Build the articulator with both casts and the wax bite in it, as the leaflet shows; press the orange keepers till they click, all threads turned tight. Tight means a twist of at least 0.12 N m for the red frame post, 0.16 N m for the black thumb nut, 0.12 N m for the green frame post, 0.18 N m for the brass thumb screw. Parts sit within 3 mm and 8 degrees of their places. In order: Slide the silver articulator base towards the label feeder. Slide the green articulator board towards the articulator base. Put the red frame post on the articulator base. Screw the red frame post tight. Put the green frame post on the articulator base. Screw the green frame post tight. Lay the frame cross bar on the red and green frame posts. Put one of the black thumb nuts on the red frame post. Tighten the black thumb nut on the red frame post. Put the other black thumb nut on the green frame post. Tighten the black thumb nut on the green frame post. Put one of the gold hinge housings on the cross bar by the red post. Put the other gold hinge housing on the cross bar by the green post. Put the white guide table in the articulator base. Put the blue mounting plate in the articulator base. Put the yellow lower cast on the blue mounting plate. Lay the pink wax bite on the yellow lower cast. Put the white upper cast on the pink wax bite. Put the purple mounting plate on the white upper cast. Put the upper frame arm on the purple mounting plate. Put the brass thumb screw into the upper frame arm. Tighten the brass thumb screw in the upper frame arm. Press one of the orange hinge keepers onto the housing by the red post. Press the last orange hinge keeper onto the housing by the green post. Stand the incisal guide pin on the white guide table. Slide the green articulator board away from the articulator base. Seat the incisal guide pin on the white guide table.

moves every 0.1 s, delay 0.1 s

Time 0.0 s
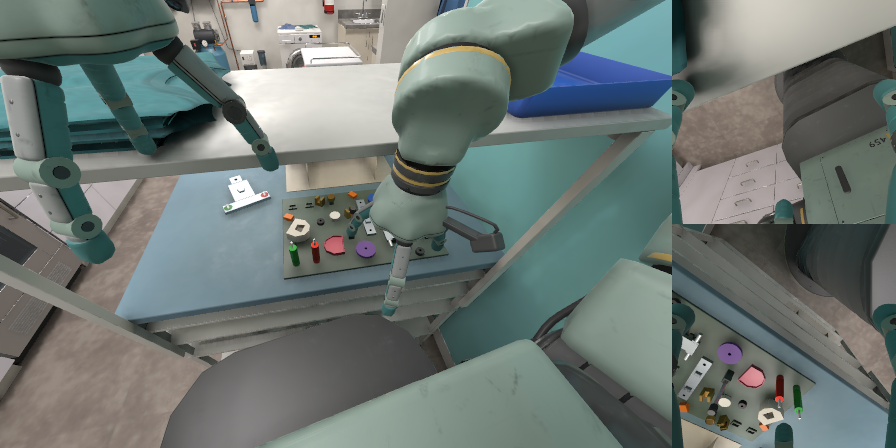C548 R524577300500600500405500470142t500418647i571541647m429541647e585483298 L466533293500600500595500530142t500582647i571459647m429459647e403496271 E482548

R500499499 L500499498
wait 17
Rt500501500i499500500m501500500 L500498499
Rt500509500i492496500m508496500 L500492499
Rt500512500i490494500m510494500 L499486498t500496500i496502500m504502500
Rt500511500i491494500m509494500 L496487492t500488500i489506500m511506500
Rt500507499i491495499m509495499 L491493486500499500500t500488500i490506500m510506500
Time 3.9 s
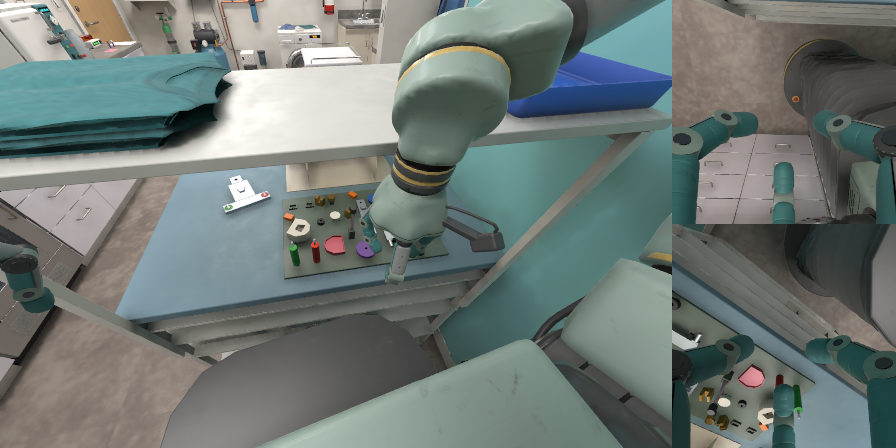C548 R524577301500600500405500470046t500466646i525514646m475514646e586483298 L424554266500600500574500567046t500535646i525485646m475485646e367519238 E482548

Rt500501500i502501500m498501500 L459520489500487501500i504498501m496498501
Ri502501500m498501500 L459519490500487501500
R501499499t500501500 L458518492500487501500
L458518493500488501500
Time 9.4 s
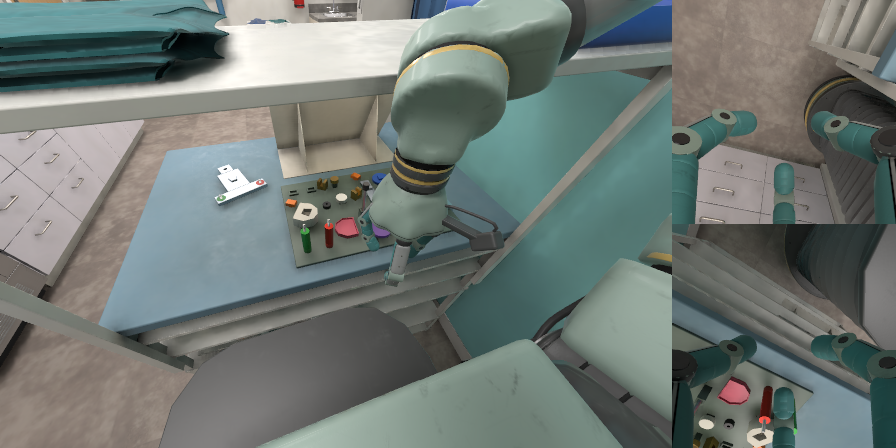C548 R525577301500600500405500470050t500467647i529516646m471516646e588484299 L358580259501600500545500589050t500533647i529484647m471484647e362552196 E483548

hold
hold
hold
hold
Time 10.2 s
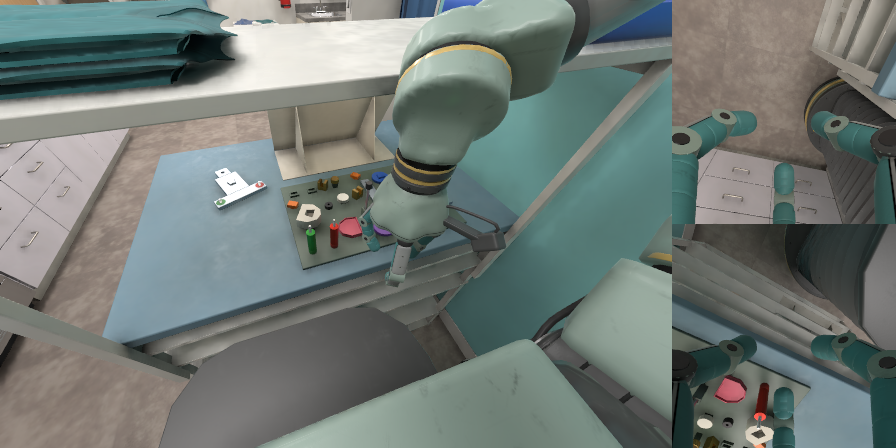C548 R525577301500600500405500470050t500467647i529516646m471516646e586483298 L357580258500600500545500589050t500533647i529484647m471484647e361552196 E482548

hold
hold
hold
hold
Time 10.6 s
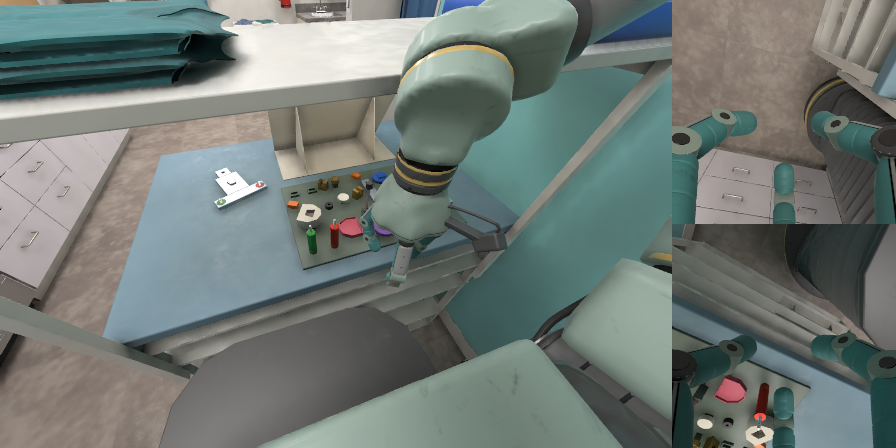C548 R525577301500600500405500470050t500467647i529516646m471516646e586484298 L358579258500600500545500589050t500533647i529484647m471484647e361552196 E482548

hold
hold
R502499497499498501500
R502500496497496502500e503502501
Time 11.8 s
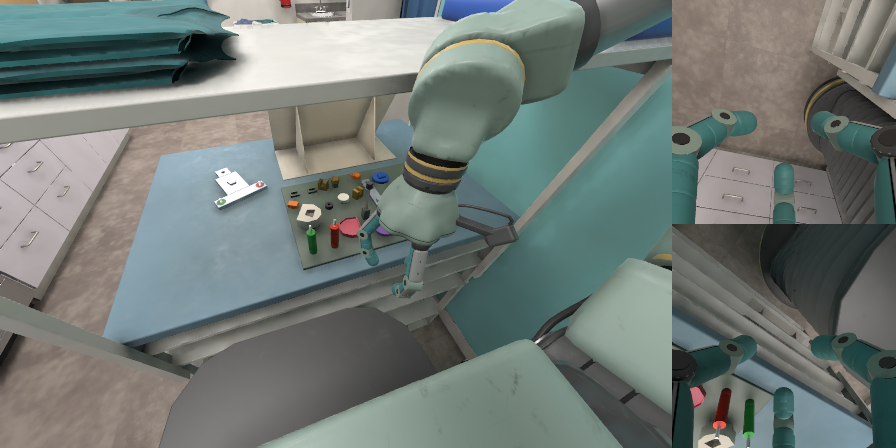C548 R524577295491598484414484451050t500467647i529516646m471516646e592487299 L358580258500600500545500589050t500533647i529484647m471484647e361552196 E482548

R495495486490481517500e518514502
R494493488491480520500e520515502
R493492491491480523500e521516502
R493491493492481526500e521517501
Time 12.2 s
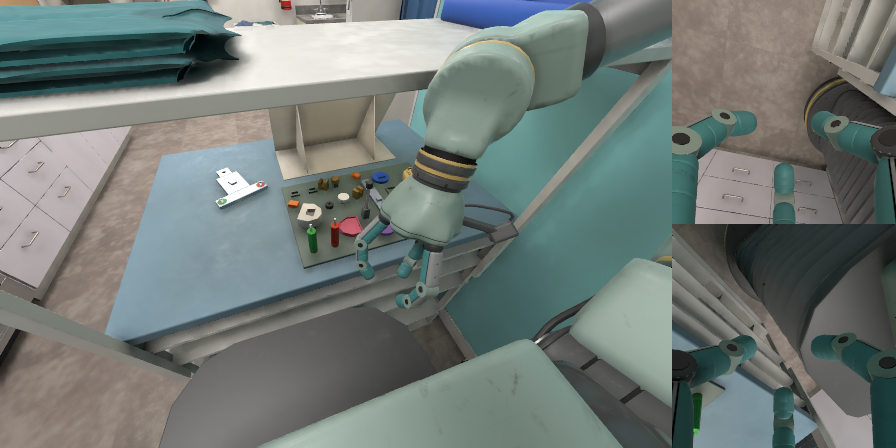C547 R522575290478593470432464436050t500467647i529516646m471516646e599491301 L358580259500600500545500589050t500533647i529484647m471484647e361552198 E482548

R492490497494482528500e521518500
R491488501496483529500e521518500
R490487504498484530500e519519500
R501500505500499500500
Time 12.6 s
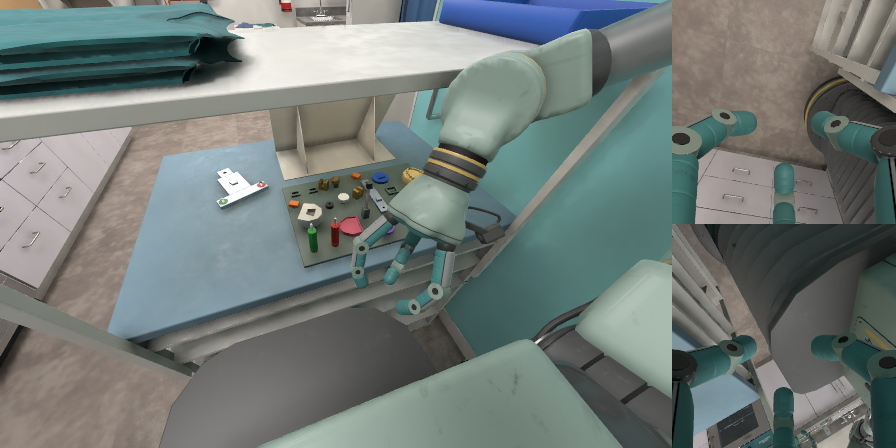C547 R519572287461582458460444428050t500467647i529516646m471516646e606497302 L358580260500600501545499589050t500533647i529484647m471484647e361552199 E483548

hold
R496497508501500501500
hold
hold
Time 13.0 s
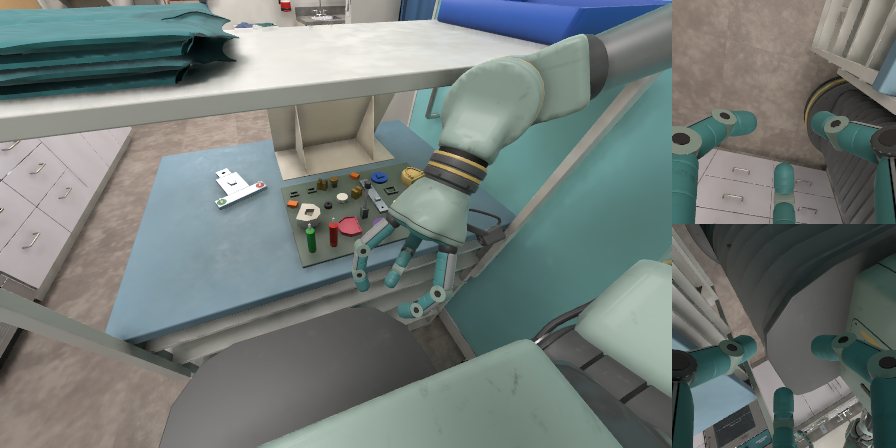C547 R519573286462582456460443428050t500467647i529516646m471516646e604497302 L357579259500600500545500589050t500533647i529484647m471484647e360552199 E482548

R503497506499503500500
R508494508499506499500
R515490510499509499500
R521488512499512500500
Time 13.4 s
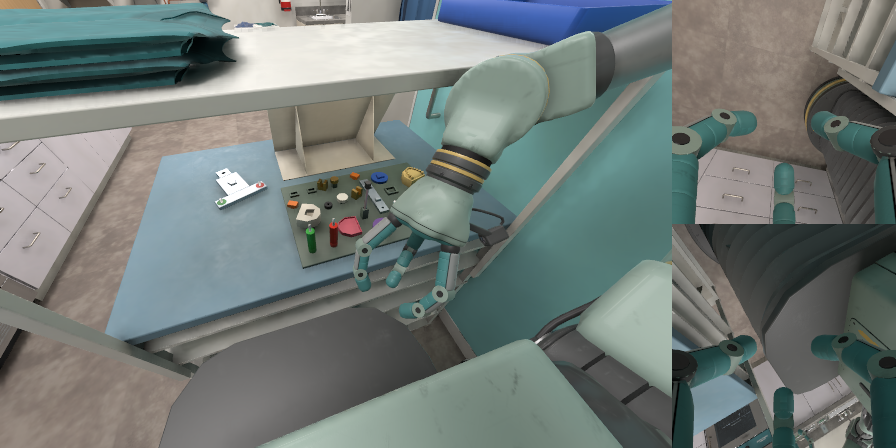C547 R520572285462582457458443429050t500467647i529516646m471516646e607497300 L357580259500600500545500589050t500533647i529484647m471484647e360552198 E482548

R528487513499513501500
R531487512499514502500
R531489510499513503500
R529493509499511505500
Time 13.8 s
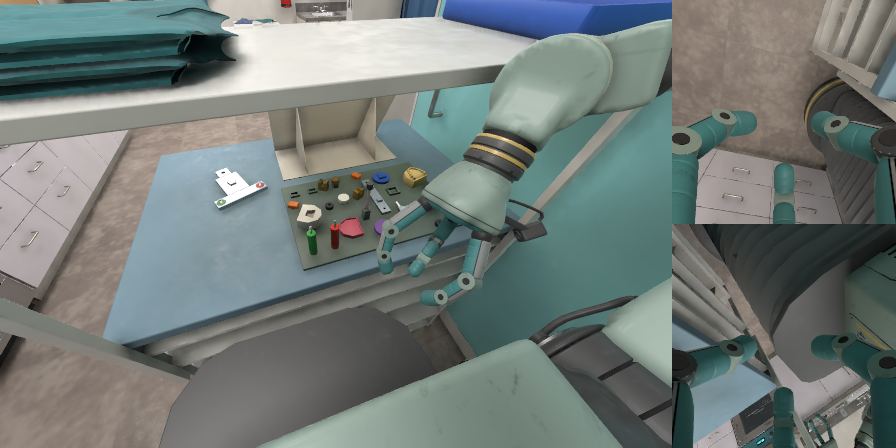C548 R528568288455581462449442437050t500467647i529516646m471516646e619503287 L358580258500600500545500589050t500533647i529484647m471484647e360552195 E482548

R526502511499508507500
R523510513500504510500e533565492
R518519513501500512500e527572500
R513526511503496512500e521575505
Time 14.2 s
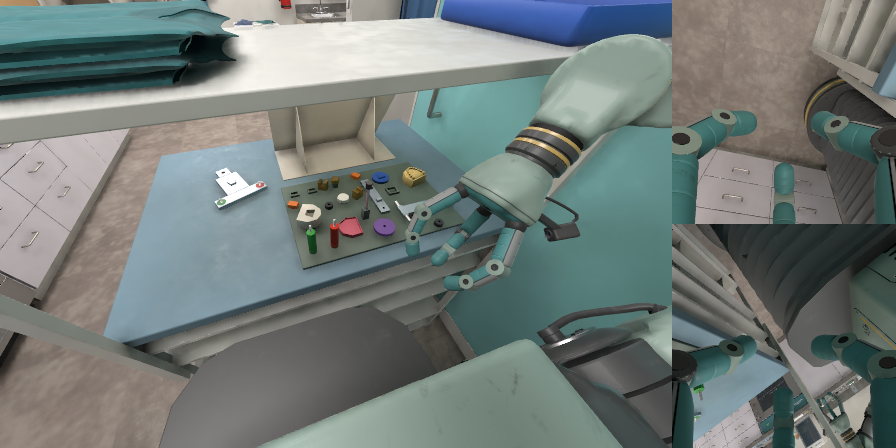C548 R537568293445576466447437443050t500467647i529516646m471516646e632520282 L357580258500600500545500589050t500533647i529484647m471484647e361553196 E482548

R506530508504493512500e512568509
R501532506504492511500e506537504
R498532504504492510500e503521502
R497533503503492509500e500515504
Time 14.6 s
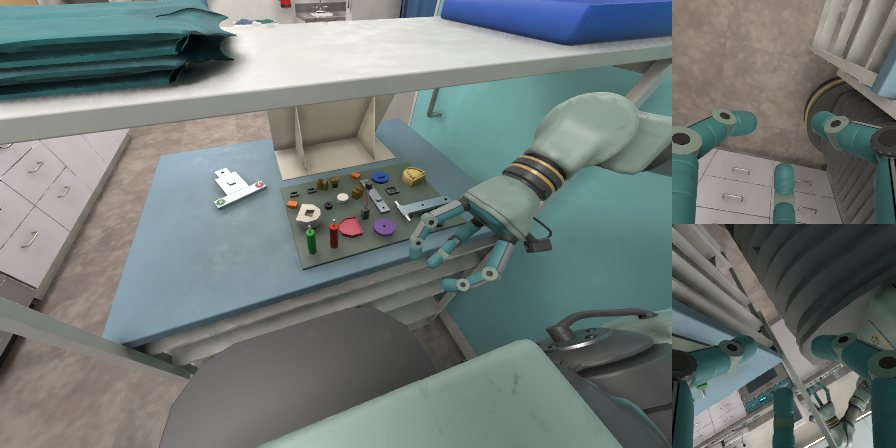C548 R539577296436569465461432438050t500467647i529516646m471516646e637543283 L357579258500600500545500589050t500533647i529484647m471484647e360552196 E482548

R496532502502493508500e501529507
R496533501501494506500e498545510
R495532500499497503500e494562511
R493531498497498500500e491566512
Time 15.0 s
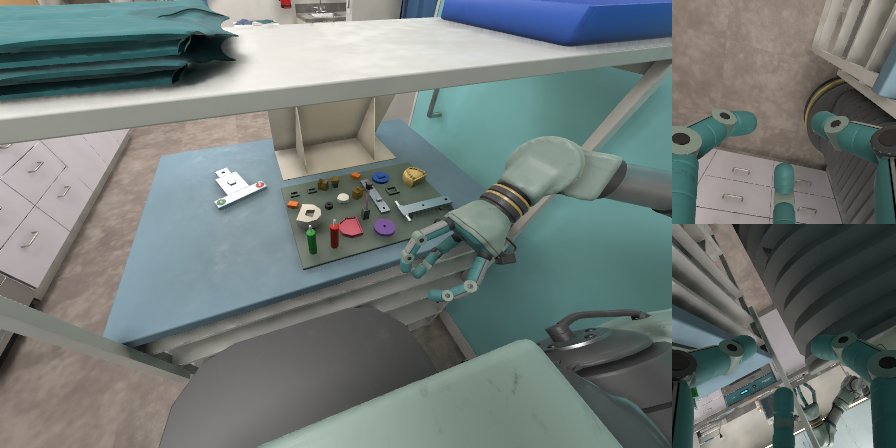C548 R537588297433563461473430434050t500467647i529516646m471516646e638551285 L357580258500600500545500589050t500533647i529484647m471484647e361553196 E482548

R491527496494500496500e488558514
R490523494493501494500e485547515
R491517493494501493500
R492511493495501494500
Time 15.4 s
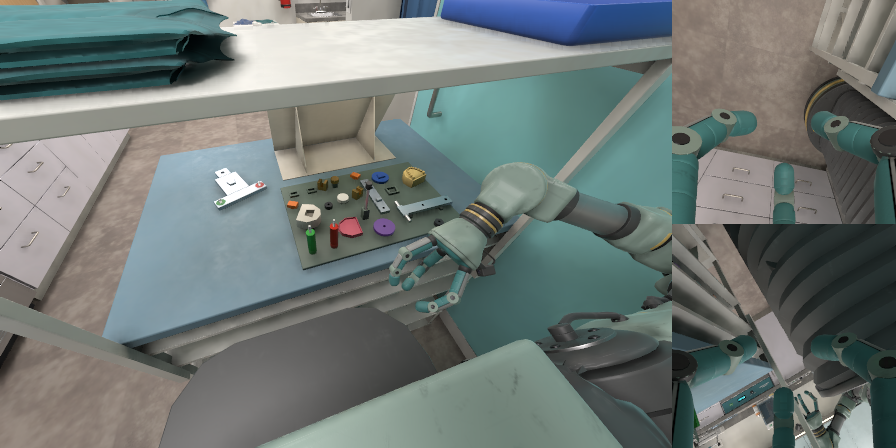C548 R534598297435562457472427437050t500467647i529516646m471516646e634571289 L357580258500600500545500589050t500533647i529484647m471484647e360552196 E482548

R496506495497500496500
hold
hold
hold
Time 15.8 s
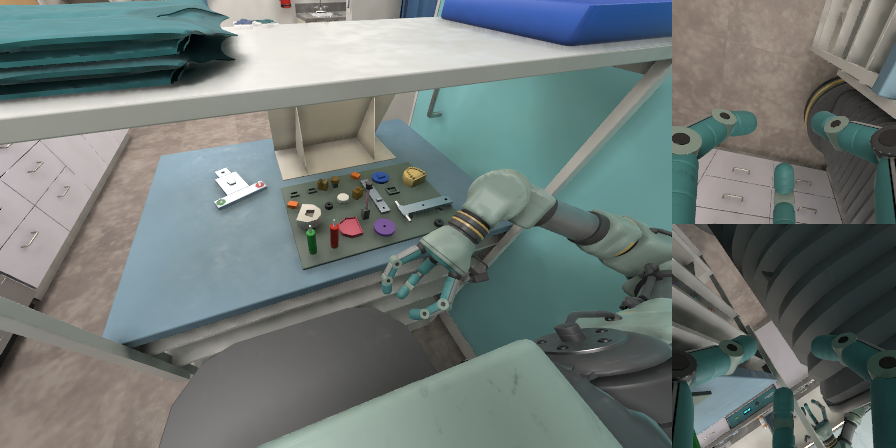C548 R532601295438563454468426441050t500467647i529516646m471516646e631577292 L357580258500600500545500589050t500533647i529484647m471484647e361552196 E482548

R495504493498499498500t500495500i504503500m496503500
R488509487496497496500t500490500i509505500m491505500
R477514480497492496500
R469516478501487497500i505503500m495503500
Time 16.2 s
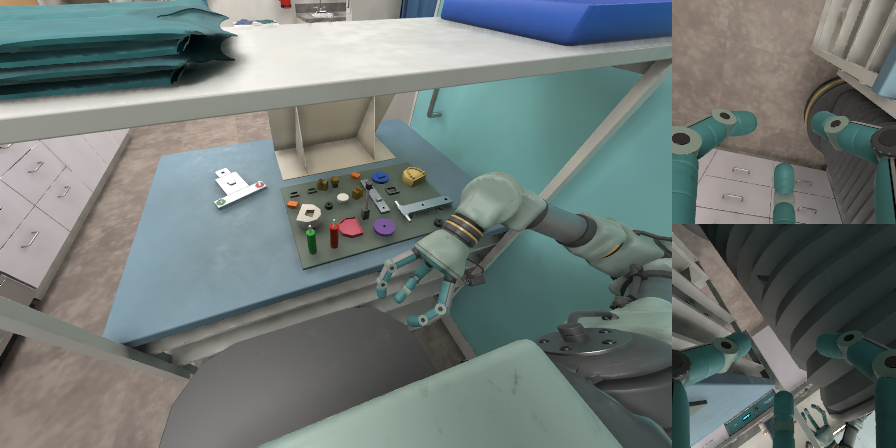C548 R530603293440564451467425442063t500460647i534519646m466519646e629580294 L357580258500600500545500589050t500533647i529484647m471484647e360552196 E482548

R460515481505485497500
R455513487508486494500
R452510495510490489500
R451507501512493485500
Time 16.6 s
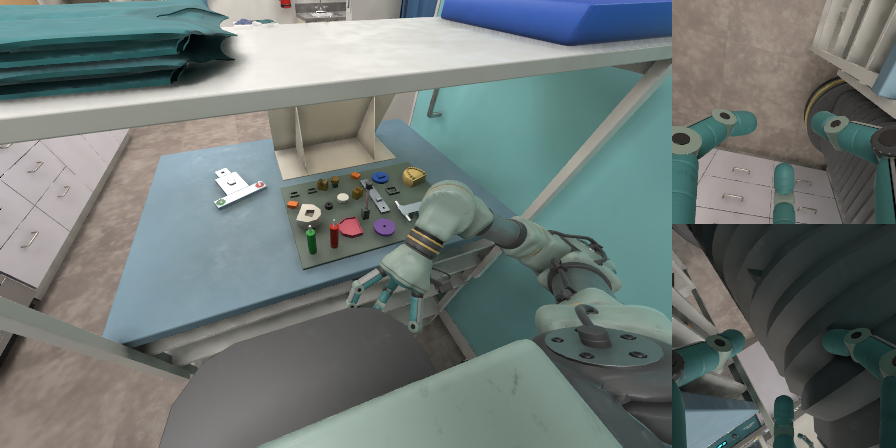C548 R517609287452569445473430434069t500457647i537521646m463521646e612595307 L357580258500600500545500589050t500533647i529484647m471484647e360552196 E482548

R450504506514497483500
R451500510517500482500
R452494513520503482500
R455488515523506484500
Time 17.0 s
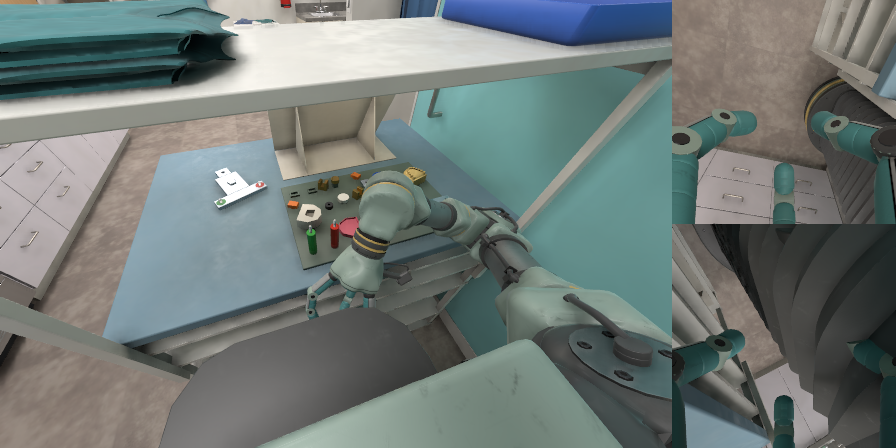C548 R501611289470585456464447423070t500457647i537521646m463521646e583595327 L358580258500600500545500589050t500533647i529484647m471484647e361552195 E482548

R458482518525507490500
R461479520526506496500
R464479524526502502500
R465482526525498505500
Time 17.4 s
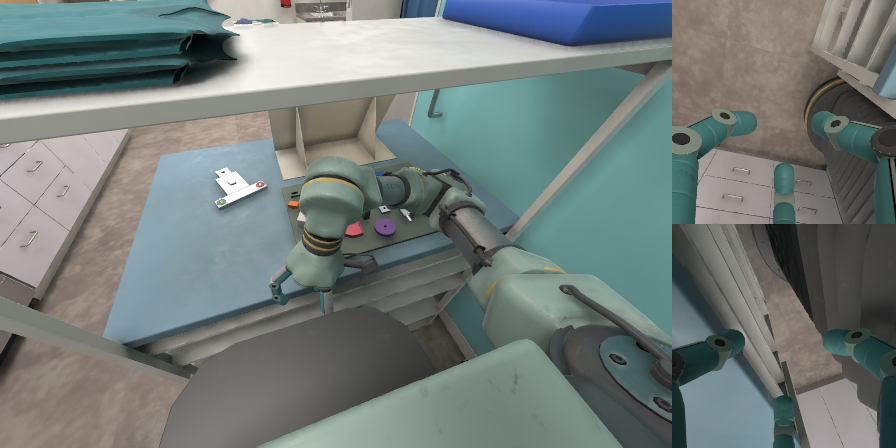C548 R487606296478596484454475415070t500457647i537521646m463521646e557580339 L358580258500600500545500589050t500533647i529484647m471484647e361553195 E482548

R466486529522493507500
R466490531520489507500
R467493534519485506500
R469495536518483505500
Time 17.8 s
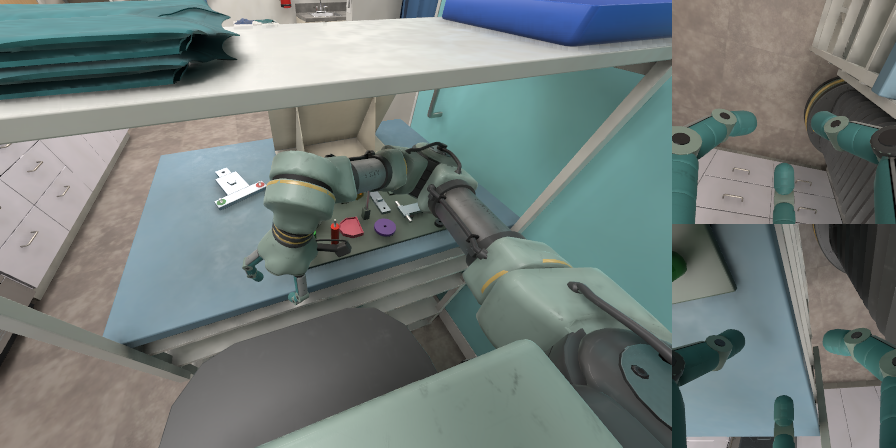C548 R475602307472596507462495408070t500457647i537521646m463521646e547567341 L358580258500600500545500589050t500533647i529484647m471484647e361552195 E482548

R471497539517482503500
R473499540517482502500
R475499542517482501500
R477499542517481500500
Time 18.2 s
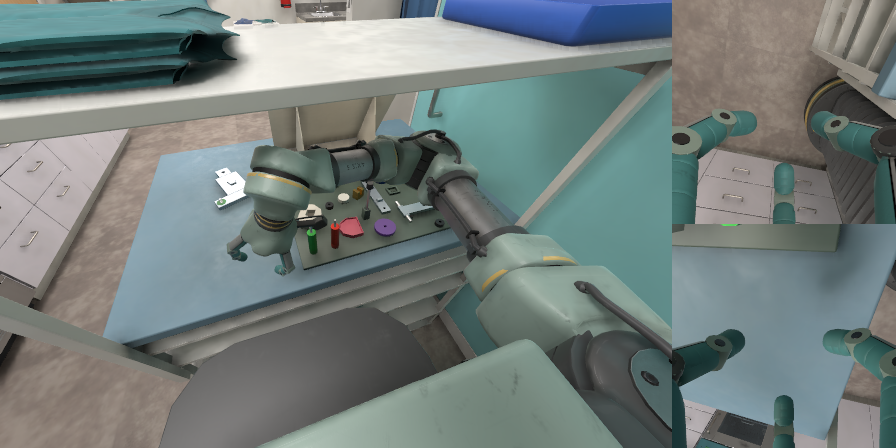C548 R464601321466592519482513403070t500457647i537521646m463521646e545561342 L358580258500600500545500589050t500533647i529484647m471484647e361552195 E482548

R478499543517481499500
R479499544517481498500
R479499544517482497500
R480499544517482496500
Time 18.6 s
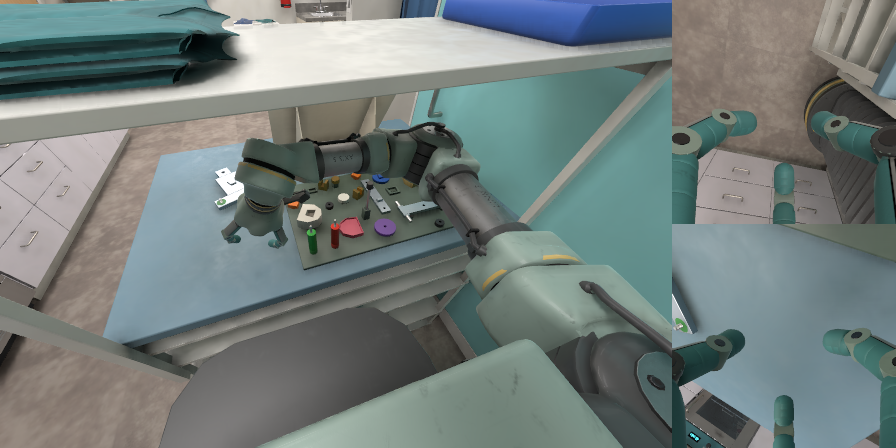C548 R456601336463588528504532405070t500457647i537521646m463521646e545558342 L358580258500600500545500589050t500533647i529484647m471484647e361552195 E482548

R481499544517483495500
R481499544517483495500
R482499545517483494500
R483498545517483494500
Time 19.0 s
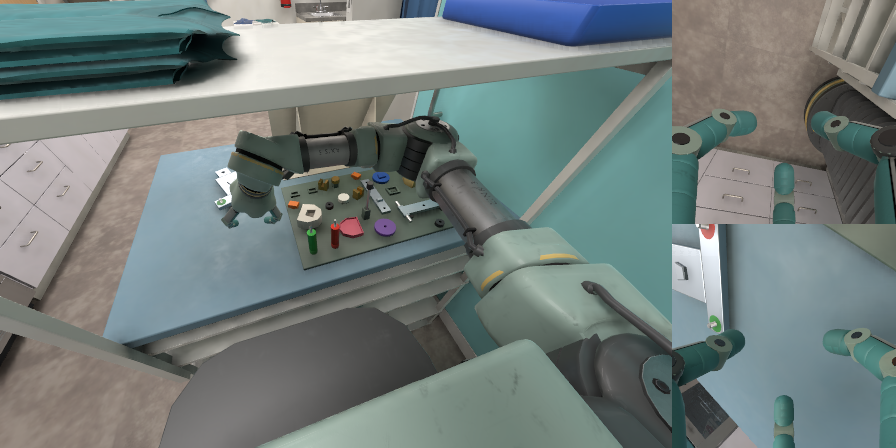C548 R449602351461584537525548416070t500457647i537521646m463521646e542555342 L358580258500600500545500589050t500533647i529484647m471484647e361553195 E482548

R484498543516484493500
R485499540515485494500
R488499534513487494500
R490498528511490495500
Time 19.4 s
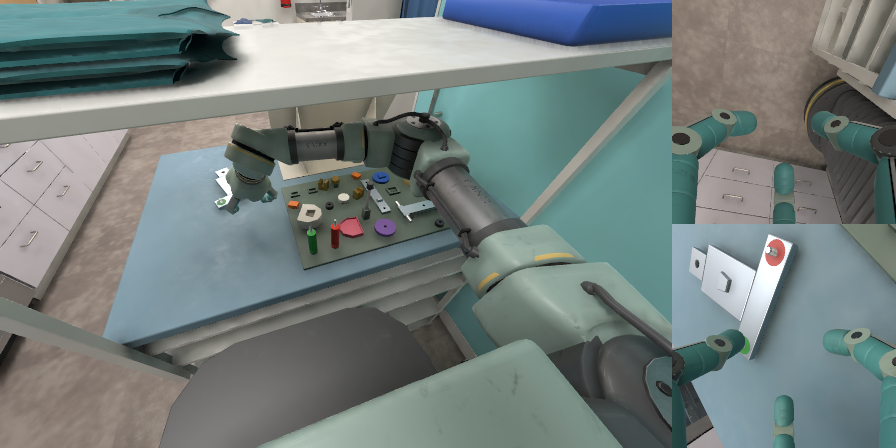C548 R443601366460580544544559432070t500457647i537521646m463521646e538553341 L358580258500600500545500589050t500533647i529484647m471484647e361553195 E482548

R495498518507494497500
R498498509504497499500
hold
hold
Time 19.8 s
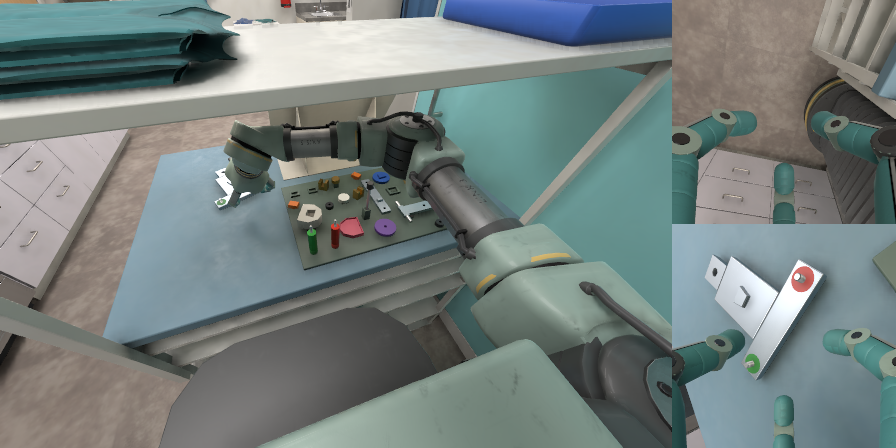C548 R441601372460578548551562441070t500457647i537521646m463521646e536553340 L358580258500600500545500589050t500533647i529484647m471484647e361553195 E482548

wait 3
R502498499
hold
hold
R502504506499500499500
R501511513497500498500
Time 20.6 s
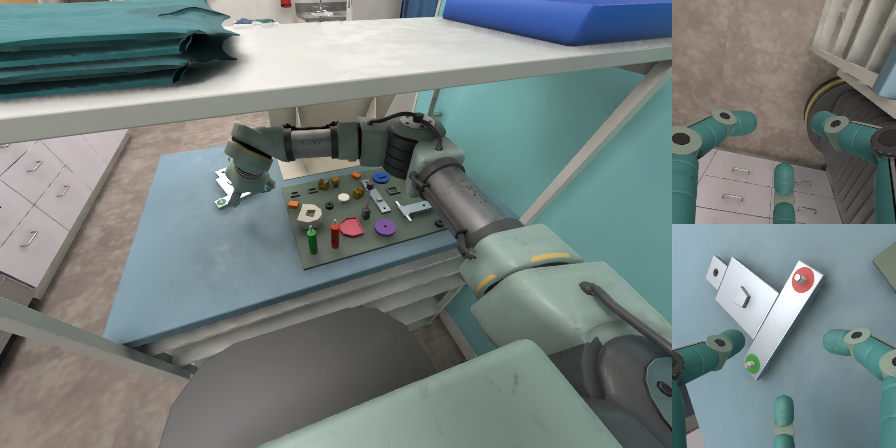C548 R441601372460578548551563441070t500457647i537521646m463521646e536553340 L358580258500600500545500589050t500533647i529484647m471484647e361553195 E482548

R501518521496500497500
R500521524496500497500
R499521523497500497500
R497518520498500498500
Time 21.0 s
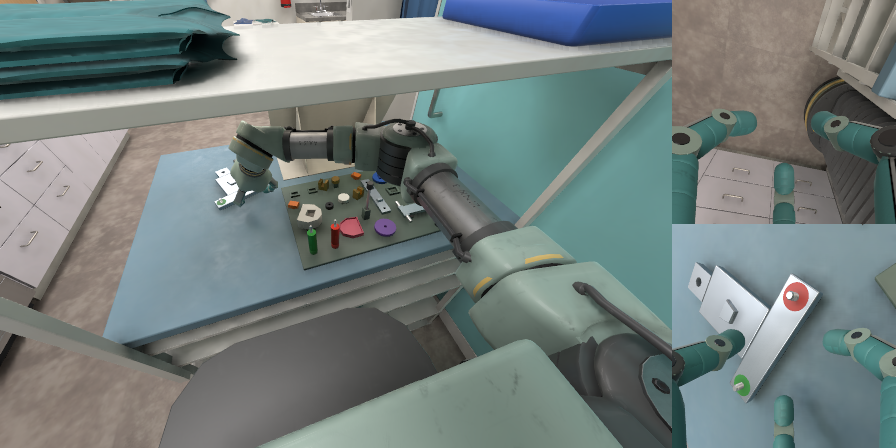C548 R441608379462581544553558438070t500457647i537521646m463521646e533556340 L358580258500600500545500589050t500533647i529484647m471484647e361552195 E482548

R494513514
R491507511
R489502510
R487499509500501501500
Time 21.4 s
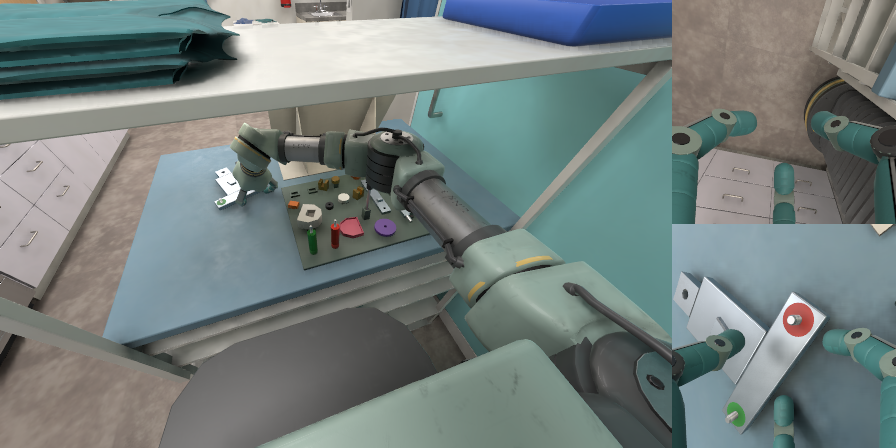C548 R439612384464583543554556437069t500457647i537521646m463521646e529559339 L358580258500600500545500589050t500533647i529484647m471484647e361553195 E482548

R484499511501502501500
R479500513503503502500
R475500514504503503500
R473500513505503503500i499498500m498496501
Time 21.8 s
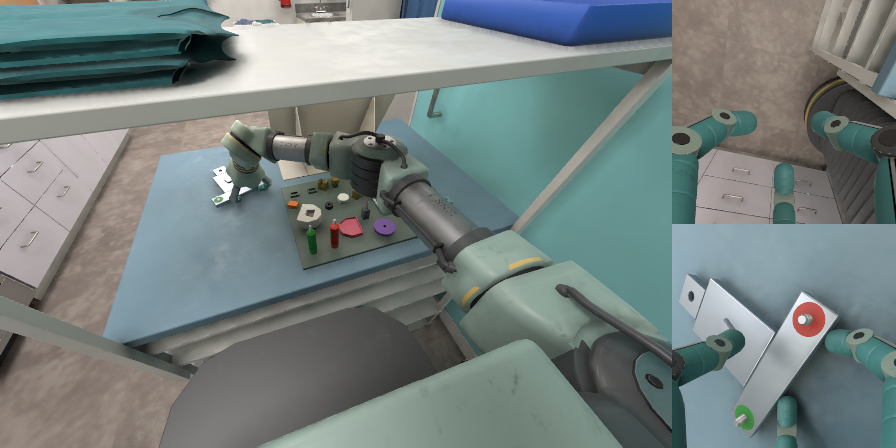C548 R433612388464582544552557437071t500457647i538523646m464524646e521560337 L358580258500600500545500589050t500533647i529484647m471484647e361553196 E482548

R472500513505503503500
R473500513505503503500m497496501
R476500511504503503500m497496501
R481500509503503503500i500498500
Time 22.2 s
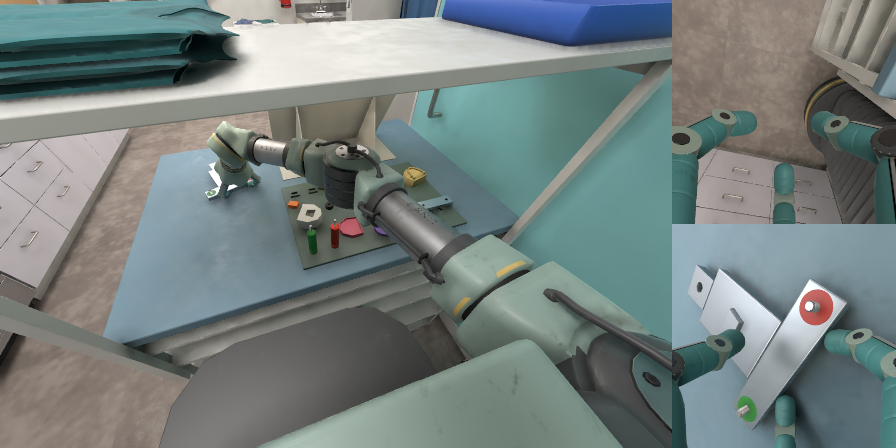C548 R424612393463579549548562438070t500457647i537523646m463522646e509562331 L358580258500600500545500589050t500533647i529484647m471484647e361552196 E482548

R488500505
R496499502i500498501
R507496494i499498501
R516493488
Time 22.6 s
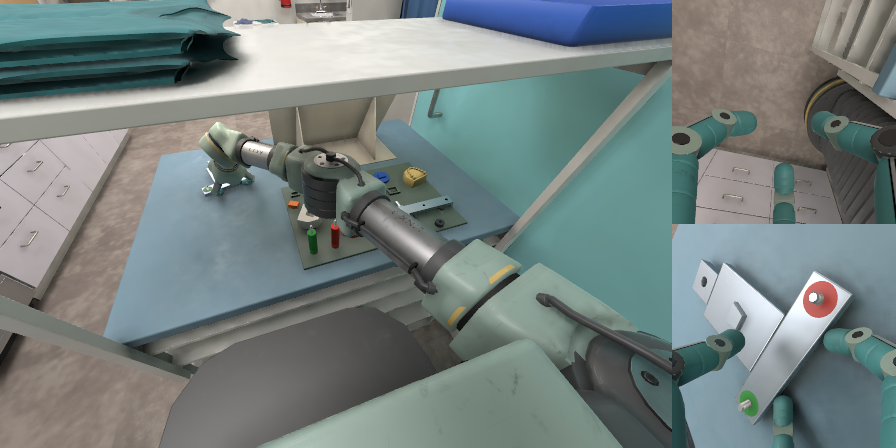C548 R420612395462577551546563438071t500457647i538521647m462521647e501562326 L358580258500600500545500589050t500533647i529484647m471484647e361552196 E482548

R517492488m501500500
R512494491i500501500m501502500
Rm501502500
hold
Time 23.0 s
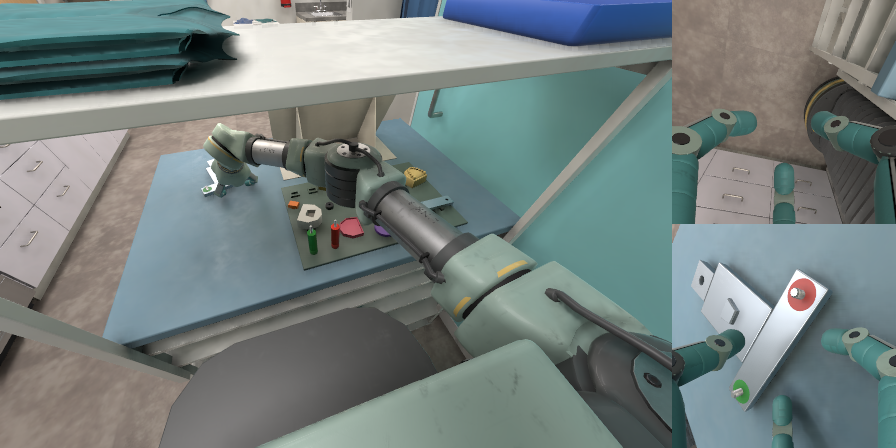C548 R424610391462577551545564438070t500457647i537521647m462521647e510561331 L358580258500600500545500589050t500533647i529484647m471484647e361552195 E482548

hold
hold
R503494502504495496500
R505490506508488492500
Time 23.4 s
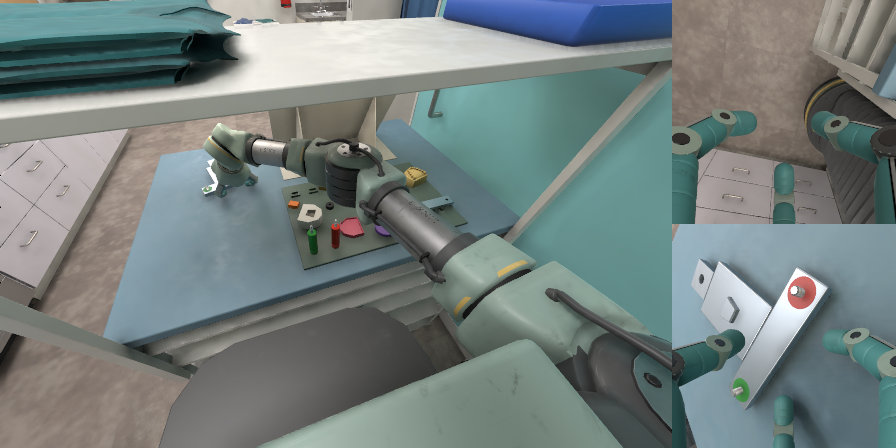C548 R424610391462577551546564438070t500457647i537521647m462521647e511561331 L358580258500600500545500589050t500533647i529484647m471484647e362553195 E482548

R506485512513480487500
R508483516517474483500
R509482520519471480500
R511483523520469478500
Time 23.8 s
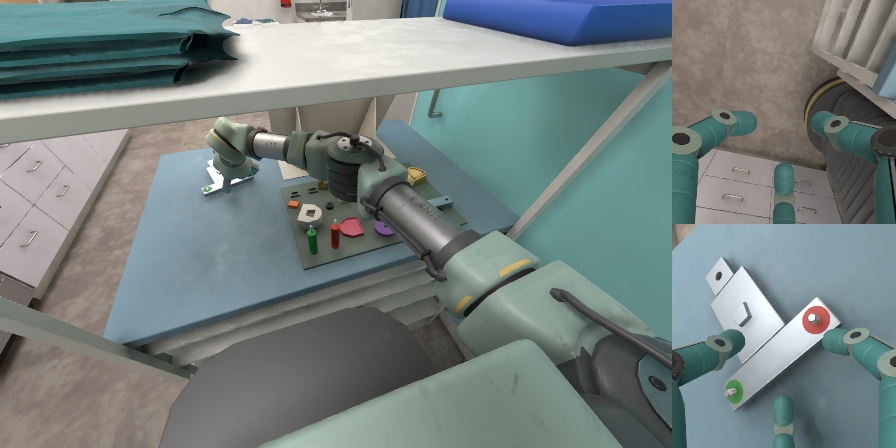C548 R425606396462575554567563461070t500457647i537521647m462521647e511558332 L358580258500600500545500589050t500533647i529484647m471484647e361553195 E482548

R511487524521469477500
R511489525521469476500
R510494526521469476500
R509498526521470476500
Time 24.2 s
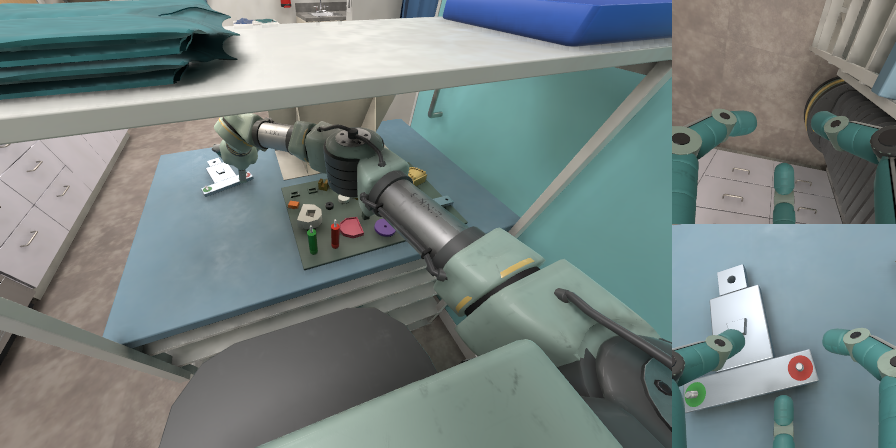C548 R428602404462572558589545503070t500457647i537521647m462521647e511555332 L358580258500600500545500589050t500533647i529484647m471484647e361552195 E482548

R506506523521471476500
R504513517520473477500
R502517509516478481500
R502516502512484486500
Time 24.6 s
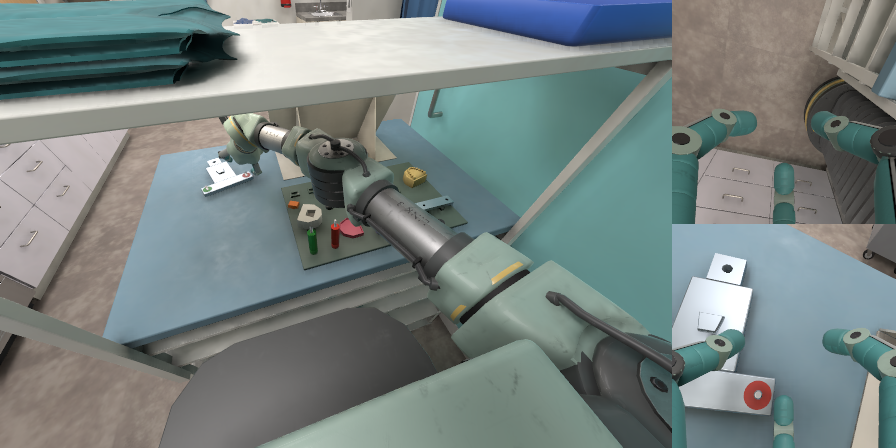C548 R429604412461569561590516540070t500457647i537521647m462521647e504558328 L358580258500600500545500589050t500533647i529484647m471484647e361553195 E482548

R500510496
R497504490503496497500
R494500486
R493498484
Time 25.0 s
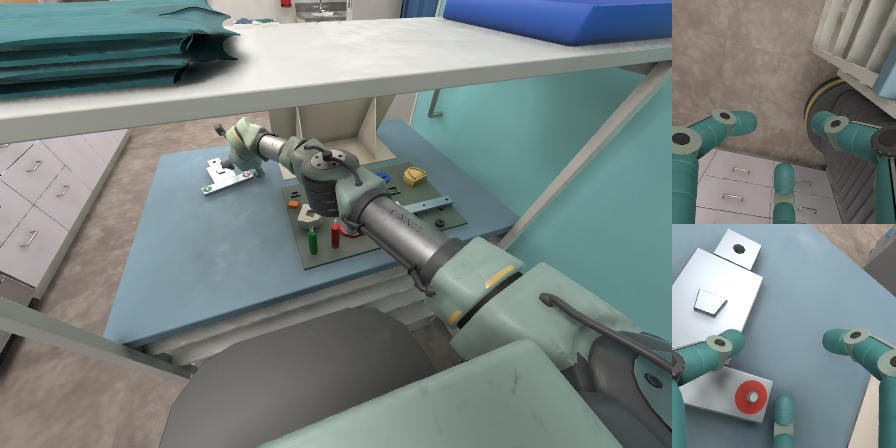C548 R428608412461568562586504550070t500457647i537521647m463521647e502561326 L358580258500600500545500589050t500533647i529484647m471484647e361553195 E482548

R492498483
R491498482
R490498482m500497499
R491498483m500495499
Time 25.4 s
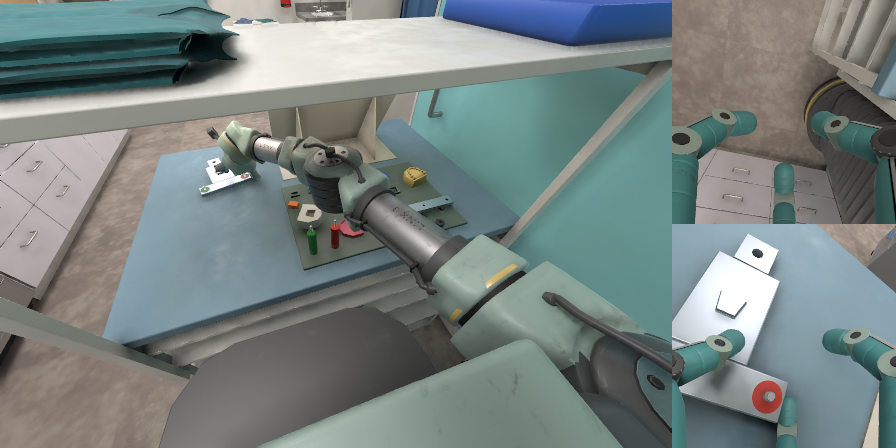C548 R425608408461568562586503550071t500457647i537521647m463526647e503560327 L358580258500600500545500589050t500533647i529484647m471484647e361552195 E482548

R493498487
R497498491m500493500
R503495499m500493500
R506493503m501493500
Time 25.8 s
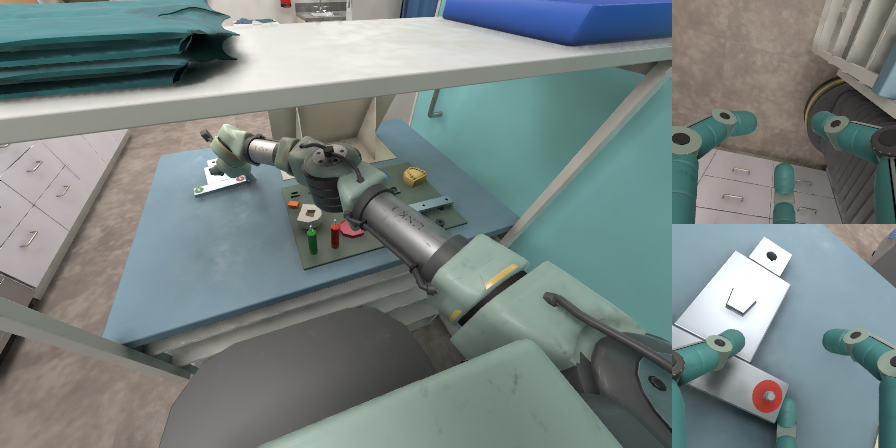C548 R422608405461568562586503551071t500457647i537521647m462524647e503559327 L358580258500600500545500589050t500533647i529484647m471484647e361553195 E482548

R507493504m501494499
Rm502495499
hold
Rm502499500
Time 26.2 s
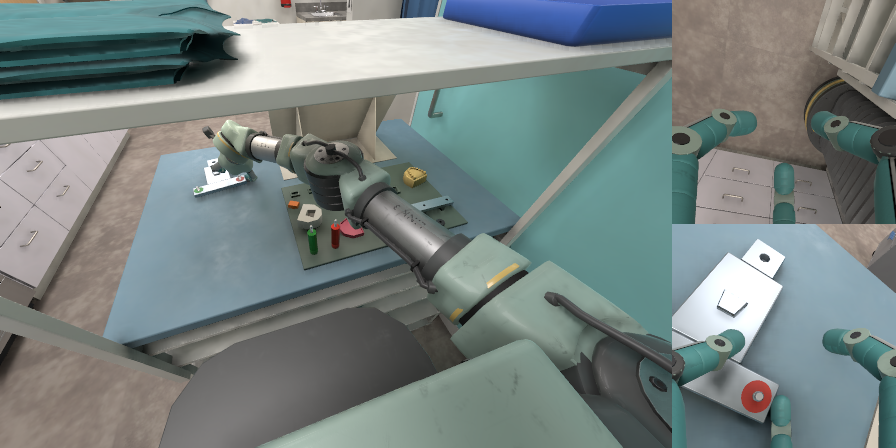C548 R424607406461568562586504551069t500457647i537521647m462518646e504559327 L358580258500600500545500589050t500533647i529484647m471484647e361552195 E482548

hold
Rm501501501
Rm501501501
Rm500502500
R503498497m499502500
R504498497m499502500
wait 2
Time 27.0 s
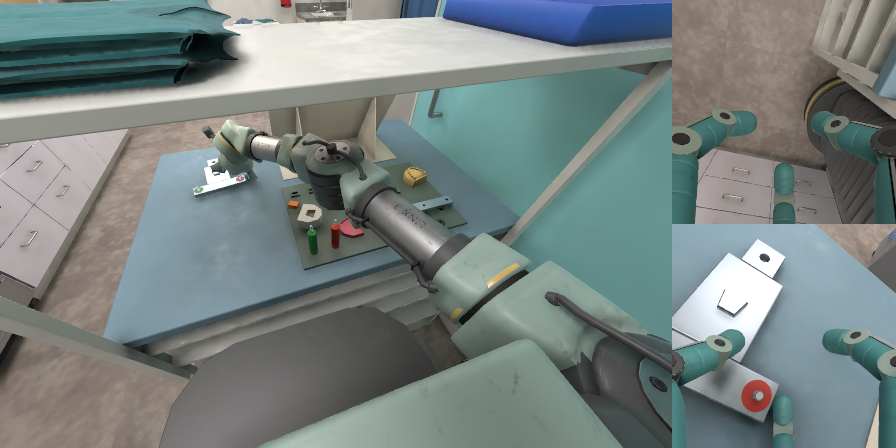C548 R424607406461568562586504551069t500457647i537521647m463520647e504559328 L358580258500600500545500589050t500533647i529484647m471484647e361552195 E482548

hold
R506492493495505504500
R510486488488510509500
R517477479478517517500
